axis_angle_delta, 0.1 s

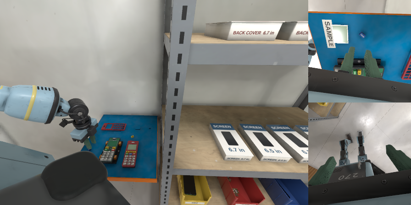R 263 -141 358, 0 0 -100, 0 -100 0, 110. L 277 555 58, 1 0 -100, 90 43 0, 23. Base. Head 39 32. Camera 151 56 548, 66 54 -52, 63 -78 0

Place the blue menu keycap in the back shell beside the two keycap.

right position: 0.0 0.0 0.0
left position: -0.7 1.8 -1.1; rotation: 0.00 0.00 -1.00 21.0
base: 0.0 0.0 0.0
